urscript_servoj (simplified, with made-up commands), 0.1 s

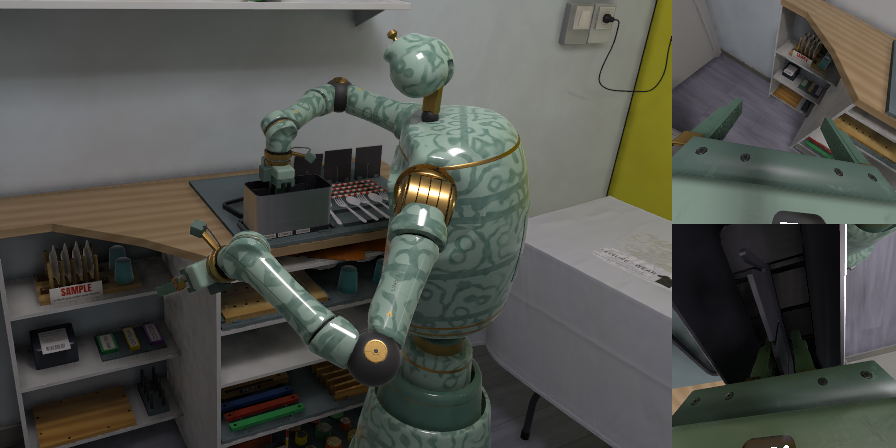R joints 107 38 -100 112 -118 101 6, 455 -146 80, 0 -1 -100, -60 80 -1, 22. L joints 17 52 -1 122 -138 69 159, 535 299 92, 71 -41 -57, -49 -87 1, 110. Torso joints 274. Base. Camera 103 1429 782, 11 -90 -42, -99 -15 7
right: servoj([1.8749, 0.6580, -1.7383, 1.9593, -2.0634, 1.7607, 0.1016])
right: rq_move(205)
left: servoj([0.3042, 0.9074, -0.0229, 2.1234, -2.4024, 1.2079, 2.7814])
left: rq_move(0)
set_torso([0.274])
set_base([0.000, 0.000, 0.0000])

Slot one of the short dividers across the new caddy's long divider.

right: servoj([1.8966, 0.6591, -1.7298, 1.9619, -2.0484, 1.7797, 0.0925])
left: servoj([0.3034, 0.9075, -0.0221, 2.1239, -2.4021, 1.2076, 2.7815])
set_base([0.000, 0.000, 0.0002])
